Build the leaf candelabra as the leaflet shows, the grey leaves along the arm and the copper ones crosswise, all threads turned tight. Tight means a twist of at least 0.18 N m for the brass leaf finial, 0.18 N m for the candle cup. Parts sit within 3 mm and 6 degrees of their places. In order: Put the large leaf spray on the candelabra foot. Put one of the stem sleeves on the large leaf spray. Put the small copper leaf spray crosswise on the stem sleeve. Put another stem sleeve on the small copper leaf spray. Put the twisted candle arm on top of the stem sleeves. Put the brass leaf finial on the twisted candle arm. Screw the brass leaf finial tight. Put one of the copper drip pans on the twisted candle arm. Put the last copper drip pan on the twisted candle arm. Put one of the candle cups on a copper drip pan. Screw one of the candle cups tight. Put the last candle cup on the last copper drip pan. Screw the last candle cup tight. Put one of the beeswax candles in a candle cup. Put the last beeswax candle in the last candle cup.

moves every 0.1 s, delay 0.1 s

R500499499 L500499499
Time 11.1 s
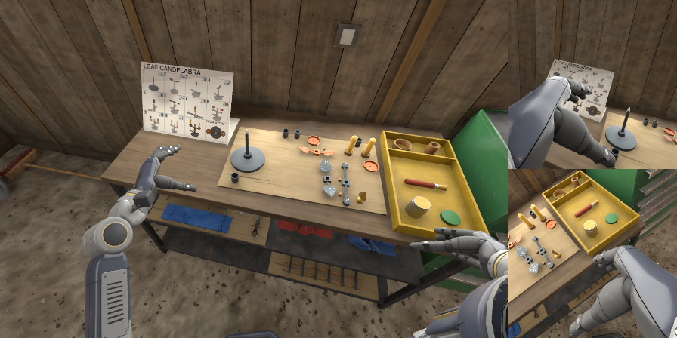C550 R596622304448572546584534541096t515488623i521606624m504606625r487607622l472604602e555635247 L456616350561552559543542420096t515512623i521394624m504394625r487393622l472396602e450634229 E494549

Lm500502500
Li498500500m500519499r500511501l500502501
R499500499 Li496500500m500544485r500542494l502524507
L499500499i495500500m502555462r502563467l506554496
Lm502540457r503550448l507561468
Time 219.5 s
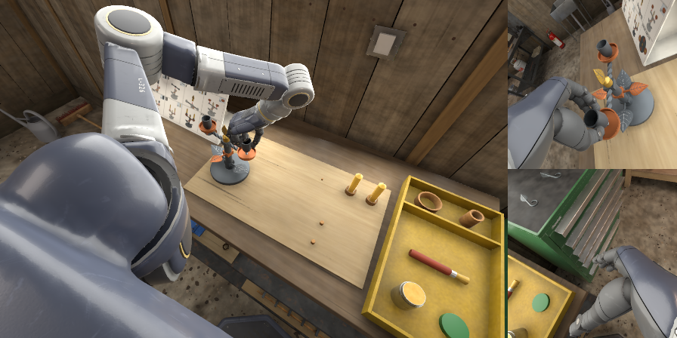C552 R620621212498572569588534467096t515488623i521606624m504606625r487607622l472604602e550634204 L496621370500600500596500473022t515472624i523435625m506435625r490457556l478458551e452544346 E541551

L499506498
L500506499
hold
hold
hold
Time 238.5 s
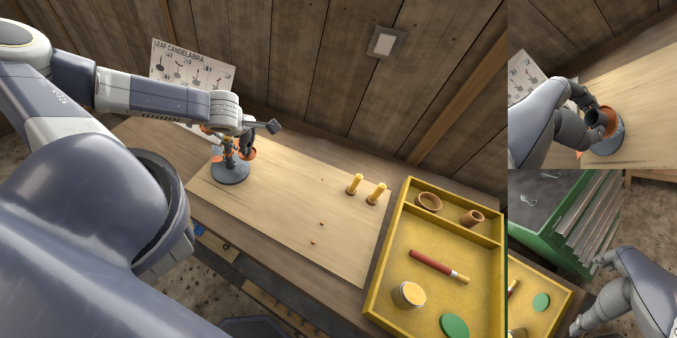C552 R620621212498572569588534467096t515488623i521606624m504606625r487607622l472604602e551634204 L496624370499600500468500405023t516472624i523434625m506435625r490458556l478458551e419541327 E541551

L500499498499529499500e487500486
L499499498500525499500e493498491
L499499498500523499500
L499499498499523500500
L499499499499524500500
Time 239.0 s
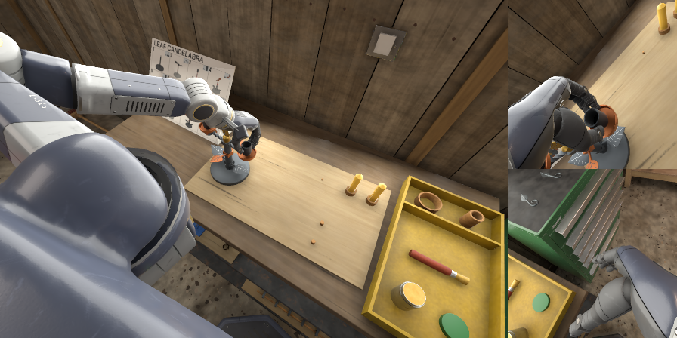C552 R620621212498572569588534467096t515488623i521606624m504606625r487607622l472604602e550634204 L496624369499600501424500435023t515472624i523434625m506435625r490458556l478458551e414539320 E541551

L500499498499526499500e490534498
L499499498499527499500
L500499498499530500500
L500499498499539500500e509534514
L500499498500548500500
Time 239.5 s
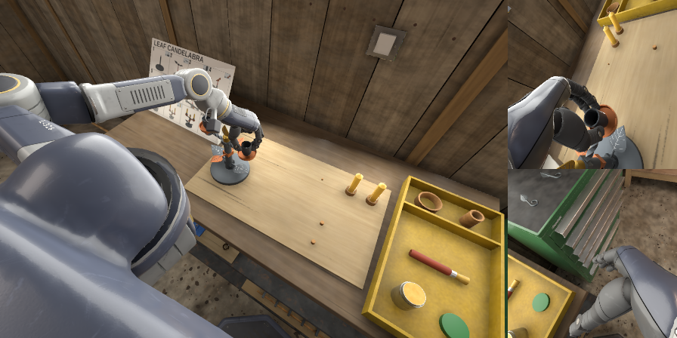C552 R620621212498572569588534467096t515488623i521606624m504606625r487607622l472604602e550634204 L496624370499600500401499483023t515472624i523434625m506435625r490458556l478458551e410555320 E541551

L499499498500551500500e528518529
L499499498499551500500
L499499498500551501500e540501533
L499499497500552501500
L499499498500552501500e546494528
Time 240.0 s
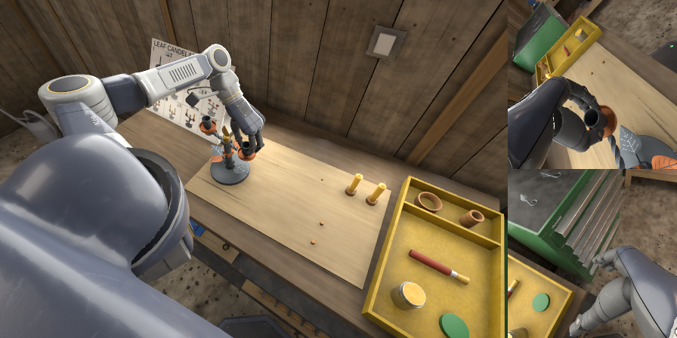C552 R620621212498572569588534467096t515488623i521606624m504606625r487607622l472604602e550634204 L496624369500600501431500572023t514472624i523434625m506435625r490458556l478458551e426564335 E541551

L499499498500545501500
L499499498500525500500
hold
hold
hold
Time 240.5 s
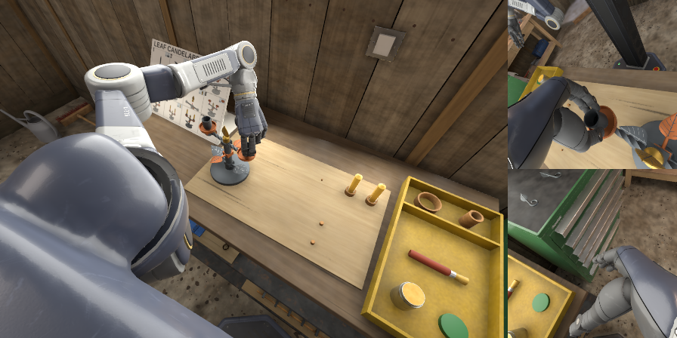C552 R620622212498572569588534467096t515488623i521606624m504606625r487607622l472604602e549634204 L496625369501600500476500597023t514473624i523435625m506436625r490458556l478458551e440564343 E541551

Lt501493499i500504499m500504498
Lt500498500i500501500m500501500
Lt500501500i500499500m500499500
Lt500502500i500497500m500497500
L499499499t500503500i500496500m500496500
Lt500505500i500494500m500493500r500500501l500500501
Lt501505500i500493500m500492500r500500503l500501504
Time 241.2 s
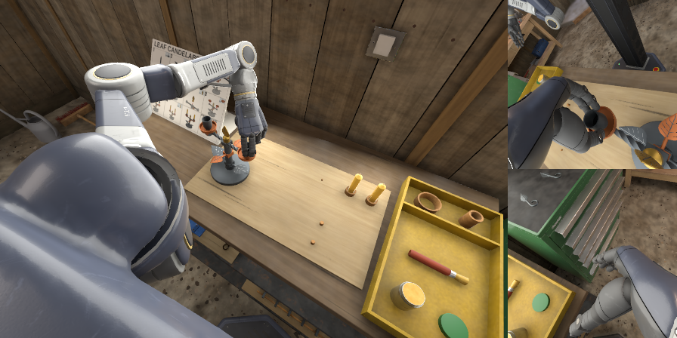C552 R620622212498572569588534467096t515488623i521606624m504606625r487607622l472604602e550634204 L496625369500600500476500597029t514476624i523432625m506433625r490458556l478458551e441564343 E541551

Lr500501504l500501503
Lr500502507l501502505
Lr500500504l500500503
Lr500500503l500500503
Lr500500502l500500502e500504500
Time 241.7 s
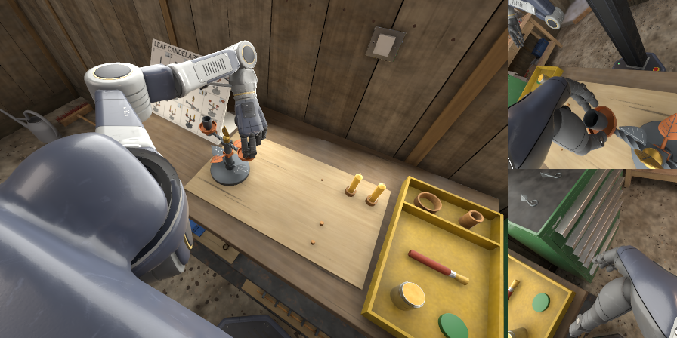C552 R620622212498572569588534467096t515488623i521606624m504606625r487607622l472604602e550634204 L496625369500600500476500597041t515481624i524425625m506425625r490459563l478460556e441564343 E541551

Re503503498 Lr500500502e501512500
Lr500500502e501515499
L499499499500494500500l501500501
L499500499500485501500r500501501e490502495
L499499499500471500500e478502489
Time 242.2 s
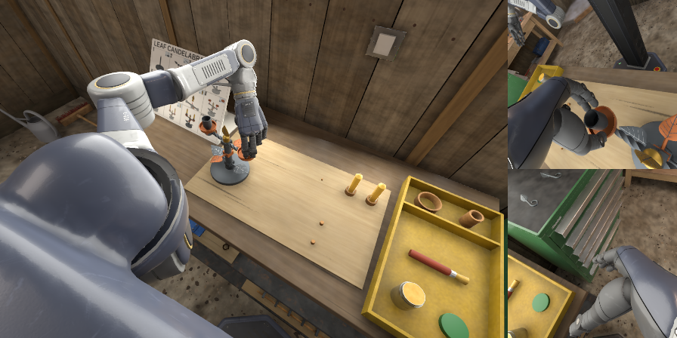C552 R620621212498572569588534467096t515488623i521606624m504606625r487607622l472604602e550634204 L496625369500600500472500596041t515481624i524425625m506425625r490459565l478460558e439568343 E541551

L499499498500458500500l500501501
L499499498500451500500
L500499499501450500500
L500499499501450499500e463506467
L500499499501450499500
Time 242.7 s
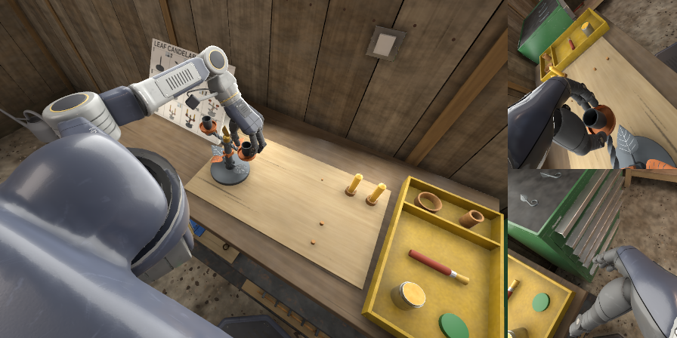C552 R620622212498572569588534467096t515488623i521606624m504606625r487607622l472604602e550634204 L496625370499600500413499549041t515481624i524425625m506425625r490460566l478461560e422572331 E541551

L500499498501451499500e471490470
L501499498500453499500e477476477
L501499498500461499500e488460489
L500499499501469500500e496447497
L499500499501472500500e505443502
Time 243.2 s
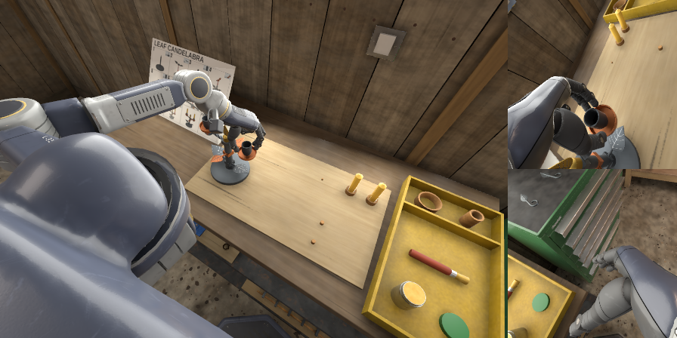C552 R620621213498572569588534467096t515488623i521606624m504606625r487607622l472604602e550634204 L496625370500600500407500464041t515481624i524425625m506425625r490460566l478461560e409562318 E541551

L500500498500474500500
L500499498500474500500
L501499498500474499500
L500499498500474499500
L500499499500472500500e504513510
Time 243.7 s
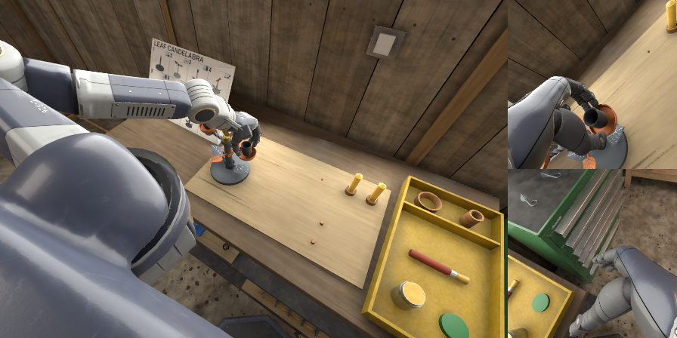C552 R620621213498572569588534467096t515488623i521606624m504606625r487607622l472604602e550634204 L496625369499600500436499423041t515481624i524425625m506425625r490460566l478461560e412543320 E541551

L500499500500464500500
L500499500500456500500e520520526
L500499500501452500500
L500499500501450501500e542515536
L500500499500450501500
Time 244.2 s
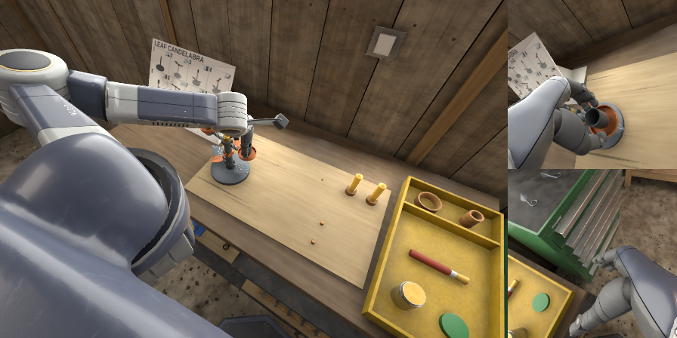C552 R620621213498572569588534467096t515488623i521606624m504606625r487607622l472604602e550634204 L496624370501600500503500400041t515481624i524425625m506425625r490460566l478461560e421553331 E541551

L500500498500450500500e543515527
Re500500500 L499500497499450501500e545500523
L499500498499450501500e547479519
L500499499499450501500e544467513
L500499498499450500500e541467507
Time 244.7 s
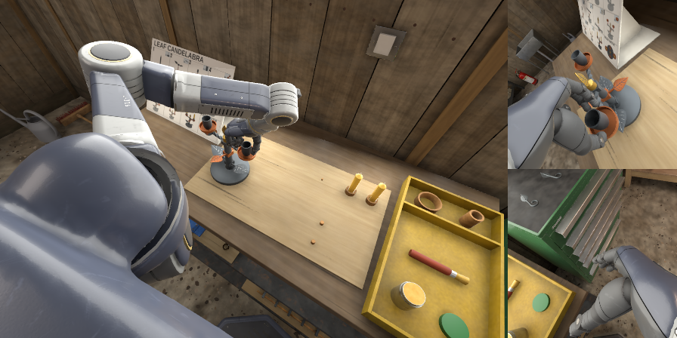C552 R620621212498572569588534467096t515488623i521606624m504606625r487607622l472604602e550634204 L495625370500600501583500445041t515481624i524425625m506425625r490460566l478461560e444553345 E541551

L500498498500450500500e536472503
L500498499500453500500e528481501
L500499500499471500500
L500499500499490499500e505497500
L499499499500499499500
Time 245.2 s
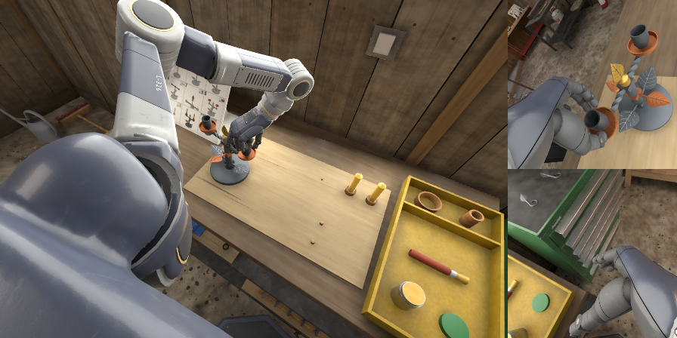C552 R620621212498572569588534467096t515488623i521606624m504606625r487607622l472604602e550634204 L495624370499600500597501524041t515481624i524425625m506425625r490460566l478461560e460541347 E541551

L499499499
Lt500497500i500504500m500503500
Lt500489500i500511500m500511500
Lt500489500i500511500
Lt500490500i500511500m500511500
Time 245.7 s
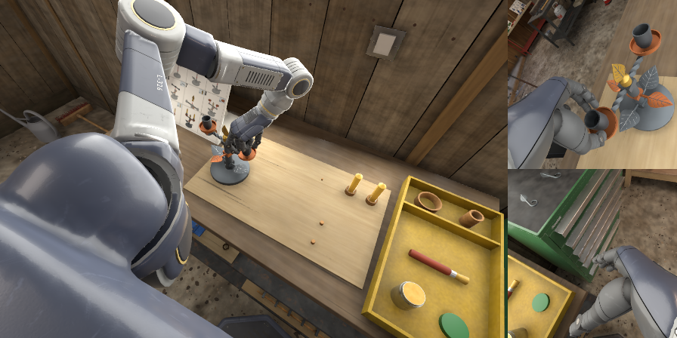C552 R620621212498572569588534467096t515488623i521606624m504606625r487607622l472604602e550634204 L496624370500600500597500525033t515478624i524430625m506429625r490460566l478461560e461540347 E541551

Lt500500499i500499500m500498500
Lt501495498i499500499m500499499r500500498l501500498
Lt501489497i499502498m500501498r500500497
Li499504498r500500497l501499497
L499499498500503500500t501488498i500506499m500504499r500500497
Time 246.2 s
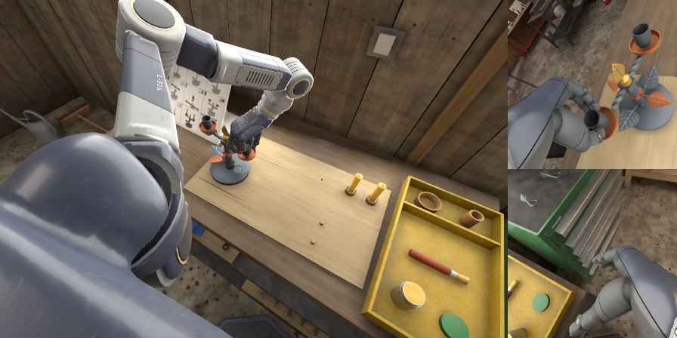C552 R620621212498572569588534467096t515488623i521606624m504606625r487607622l472604602e550634204 L496624370500600500597500525025t515474624i523434625m506434624r490460564l479461558e461540347 E541551

L498499498500521500500m500504499r500500497l501500497e490506500
L498499498500541500500r500500497l500500498e480510499
L498500499500550500500r500500497l500500498e474509497
L499500499500552500500r500499497l500500498e472508495
L499500499500552500500t499488497l500499498e466506491
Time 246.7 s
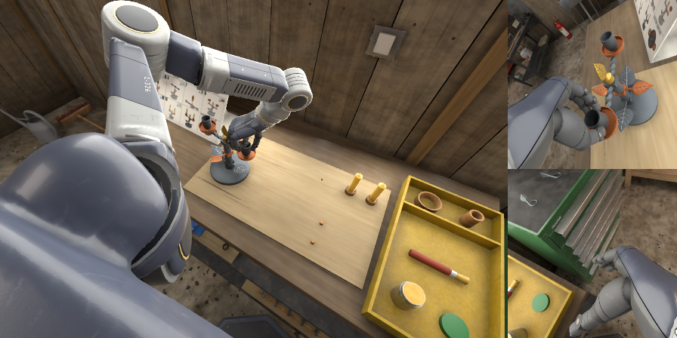C552 R620621212498572569588534467096t515488623i521606624m504606625r487607622l472604602e550634204 L495624369500600500596500474023t516473624i524435625m506436624r490460560l479460555e453543346 E541551

L499500499500552500500e461507487
L499499499501552500500r500499498l500499498
L499499499501551500500
L499499499500551500500e457485470
L499499499500551500500r499499499l500499499
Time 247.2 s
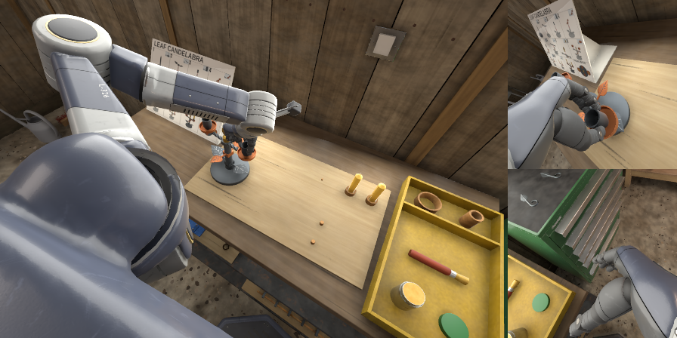C552 R620622212498572569588534467096t515488623i521606624m504606625r487607622l472604602e550634204 L496625370500600500532500405023t516473624i524435625m506435624r490459557l478459552e432544338 E541551

L499499498501546500500e462499468
L499500498500540499500
L499500498500535499500e481496479
L499499499500531500500t498491498i498507498m500505499r500499500e486501485
L499499499500527500500e491501490
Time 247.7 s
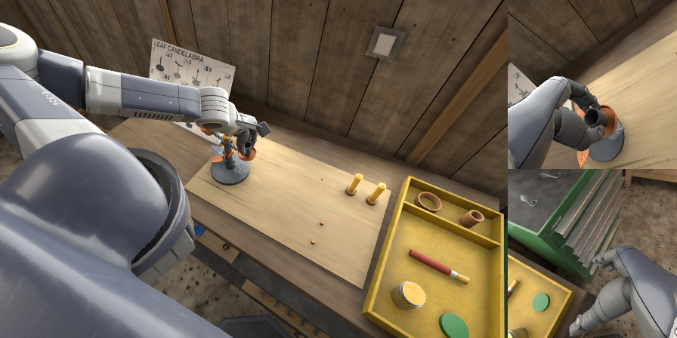C552 R620621213498572569588534467096t515488623i521606624m504606625r487607622l472604602e550634204 L496625369499600500452500412022t516472624i524434626m506434624r490458556l478458551e416540323 E541551

L499499499500525499500e492503492
L499499499500525499500e494506495
L499499499500526500500
L499499499500527500500
L499499499500528499500e495537501
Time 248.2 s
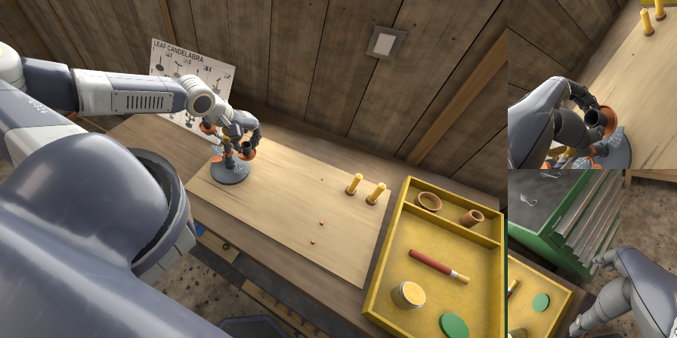C552 R620621213498572569588534467096t515488623i521606624m504606625r487607622l472604602e550634204 L496624370499600500416499445023t515472624i524434625m506434625r490457556l478458551e411544319 E541551

L499499499500531499500
L499499499500539500500
L499499499500548500500e520528523
Re499499501 L500499499499551500500
L500500499499551500500e536506534
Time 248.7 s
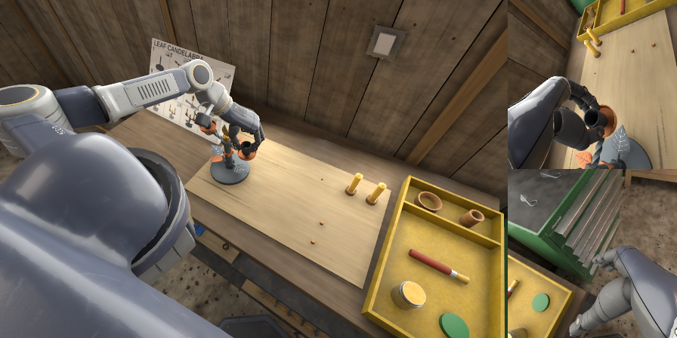C552 R620622213498572569588534467096t515488623i521606624m504606625r487607622l472604602e550634204 L496625370500600501401499512023t515472624i523434625m506434625r490457556l478458551e414563325 E541551

L499499498500552500500
L499499498501552501500e542496530
Re498497501 L500499498500551501500
L499499498500545501500
L499499498500525500500
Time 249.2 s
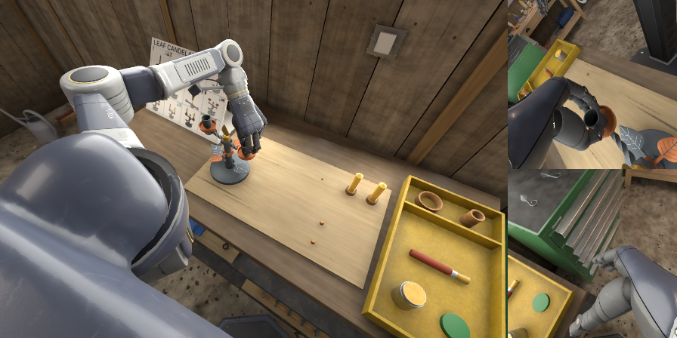C552 R620621212498572569588534467096t515488623i521606624m504606625r487607622l472604602e551634203 L496624369500600500455500589023t514472624i523435625m506435625r490457556l478458551e435563341 E541551

L499499498500507500500
hold
hold
Lt501493498i500503499m500503498
Lt500498500i500501500m500501500
Lt500501500i500499500m500499500
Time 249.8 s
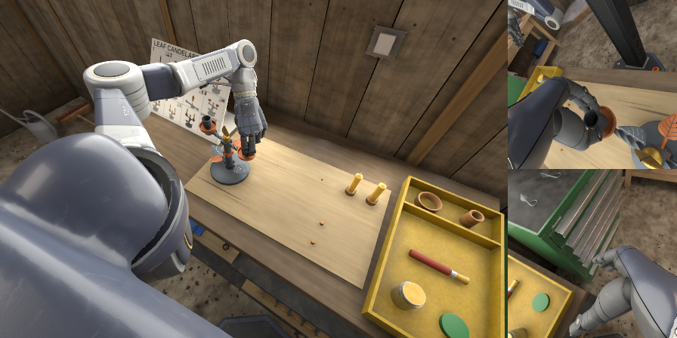C552 R620621212498572569588534467096t515488623i521606624m504606625r487607622l472604602e550634204 L496624369500600500476500597024t514474625i524435625m506434625r490457556l478458551e440563343 E541551

L500499499500500500500t500502500i500497500m500497500
L500499499t500503500i500496500m500496500
Lt500505500i500494500m500495500r500500501l500500501
Lt501507500i500493500m500493500r500500503l500502504
Lt501505500i500494500r500501504l500501503
Lr500502507l501502505
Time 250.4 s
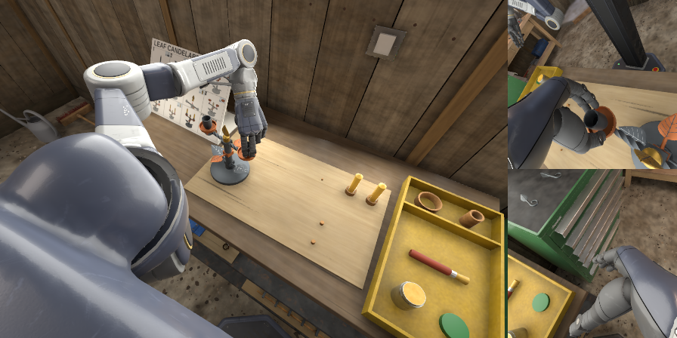C552 R620621212498572569588534467096t515488623i521606624m504606625r487607622l472604602e550634204 L496624369500600500476500597038t514480625i523427625m506427625r490457558l478459553e441563343 E541551

Ll501500503
Lr500499503l500499503
Lr500500502l500500502e501508500
Le500512499
Le501514499
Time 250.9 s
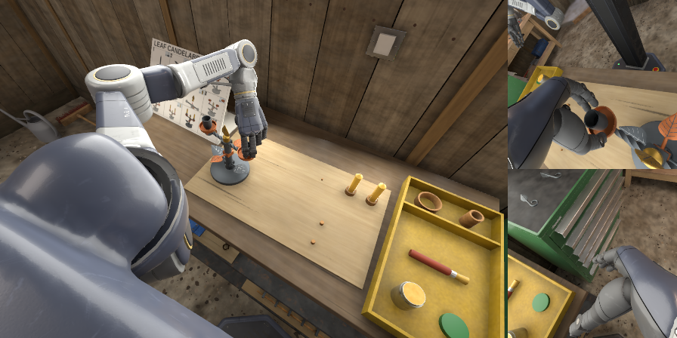C552 R620621212498572569588534467096t515488623i521606624m504606625r487607622l472604602e550634204 L496624369500600500476500597042t514482625i524425625m506425625r490459565l478460558e441564343 E541551

L500501499500494500500r500501501l501500501e497507498
L500503500500485500500l501500501
L499502500500471500500e478504489
L500500499500458500500l500501501
L499499498500451500500
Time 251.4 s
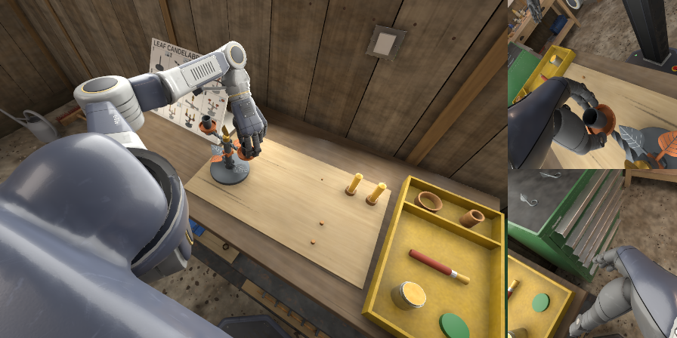C552 R620621212498572569588534467096t515488623i521606624m504606625r487607622l472604602e550634204 L496625370499600500445500584042t514482625i524425625m506425625r490460566l479460559e435568340 E541551

L499498498501450500500
L500499499501450500500
L501499499501450499500e467501467
L500499498501452499500
L500499498500454499500e478486476
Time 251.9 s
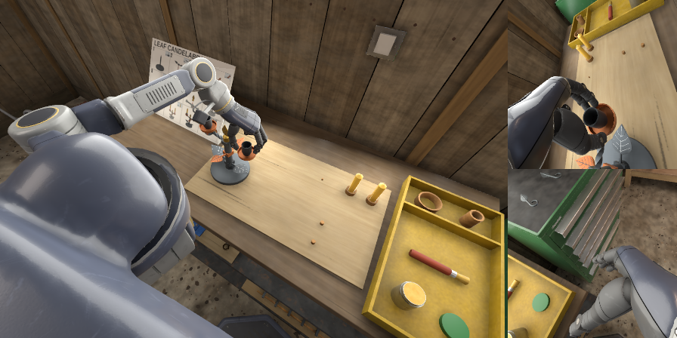C552 R620621212498572569588534467096t515488623i521606624m504606625r487607622l472604602e551634204 L496625370499600500400499504042t514482625i524425625m506425625r490460566l479461560e415573324 E541551

L500499499500459499500
L500499499501464500500e492474493
L500499498500467500500e496469498
L500499498500468500500
L500500498500468500500
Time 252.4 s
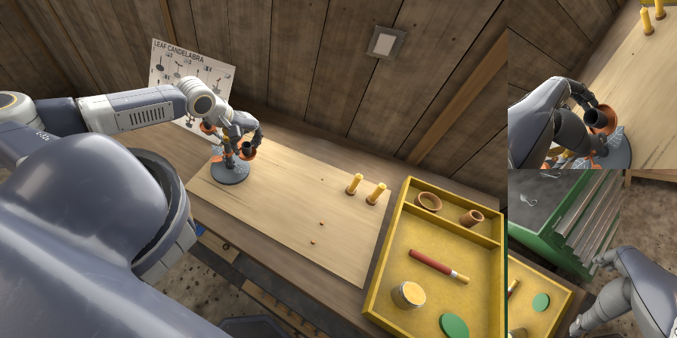C552 R620621213498572569588534467096t515488623i521606624m504606625r487607622l472604602e550634204 L496625370499600500423499437042t514482625i524425625m506425625r490460566l479461560e408561317 E541551

L500500498500468500500
L500499499500464500500
L500499500501457500500
L500499500501453500500e529519530
L500499500501451500500
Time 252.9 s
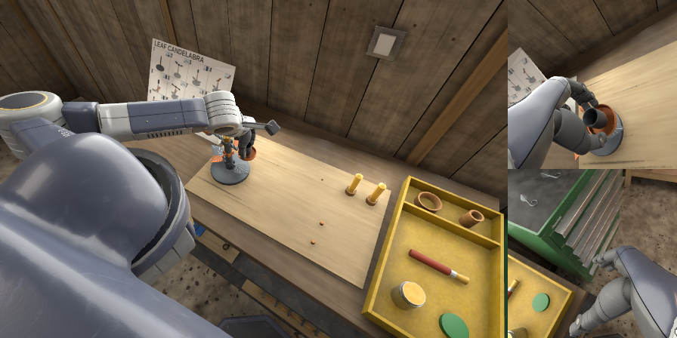C552 R620621213498572569588534467096t515488623i521606624m504606625r487607622l472604602e550634204 L496626370500600500483500401042t514482625i524425625m506425625r490460566l479461560e413564323 E541551

L500499500500450500500e545514535
L500500499500449501500e547510533
L499500498499450501500e548492530
L499500497499450501500e547472527
Re501500499 L499499498499450501500e544466521
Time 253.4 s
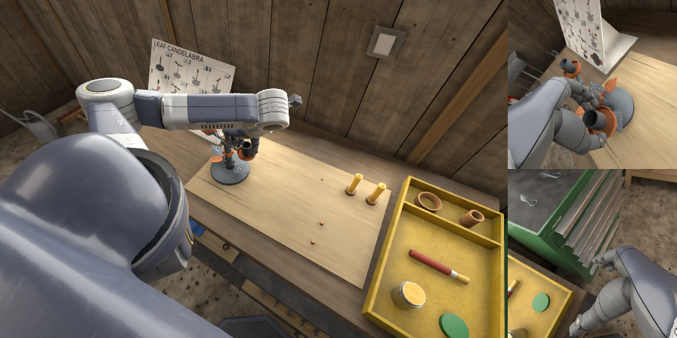C552 R620621213498572569588534467096t515488623i521606624m504606625r487607622l472604602e550634204 L496626370501600500570500429042t514482625i524425625m506425625r490460566l479461560e435569340 E541551

Re500500500 L500498499499450501500e540467515
L500498499499449501500e537468510
L500499498500449500500e530468505
L500499499500460499500e522476502
L500498499500480500500
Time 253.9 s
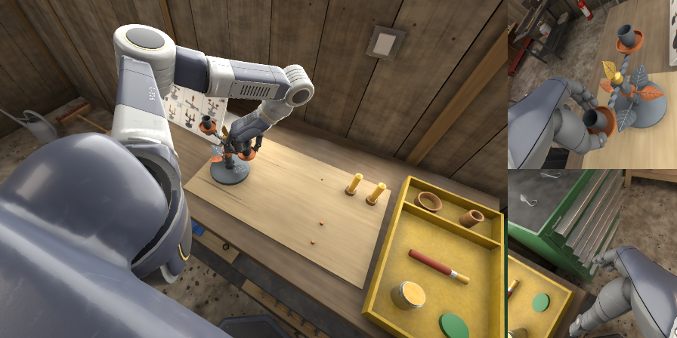C552 R620621212498572569588534467096t515488623i521606624m504606625r487607622l472604602e550634204 L495626370499600501599500515042t514482625i524425625m506425625r490460566l479461560e455551348 E541551

hold
L499499499
hold
hold
Lt501496500i500503500m500502500
Lt501488500i500511500m500511500
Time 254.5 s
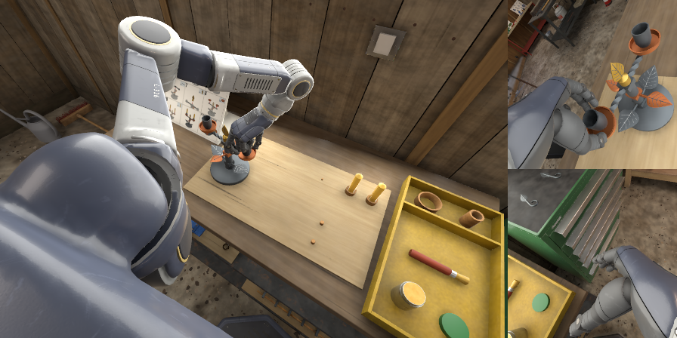C552 R620621212498572569588534467096t515488623i521606624m504606625r487607622l472604602e550634204 L496625370499600500597501525042t514482625i524425625m506425625r490460566l479461560e458548348 E541551

Lt500488500i500512500
Lt500488500i500512500m501511500
Lt500498499i500499500m500498500
Lt501487496i499503498m500502498r500499498l500499498
Lt503475490i498508496m499508495r500500497l501500497
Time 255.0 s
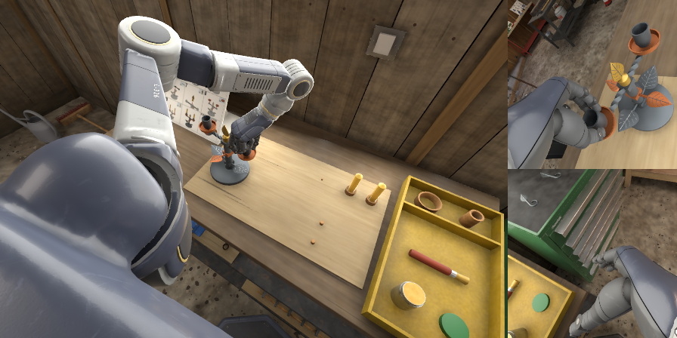C552 R620621212498572569588534467096t515488623i521606624m504606625r487607622l472604602e550634204 L496625370499600500597501525024t515474625i524435626m506434626r490460566l479461560e458548348 E541551

Lt503471488i498512495m500512494r500500497l501499497
Lt503473489i498512496m500511495r500500497l501499497
L498498499500506500500t503471489i498515495m500514495r500500497e503490499
L498498500500514500500r500500497l500500498e505483498
L499498500500519500500r500500497l500500498
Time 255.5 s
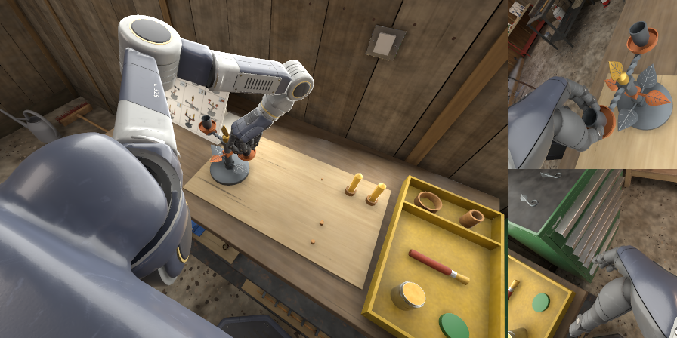C552 R620621212498572569588534467096t515488623i521606624m504606625r487607622l472604602e550634204 L496626370500600500598500521021t516471624i523435624m506435624r490460561l479460555e458547347 E541551

L499499500500522500500
L498499500500524500500i498514496r500499497l500499498e491497498
L498499500500525500500e488500498
L499499500500524500500e487503498
L499499500500524500500r500499499l500499498e484503497
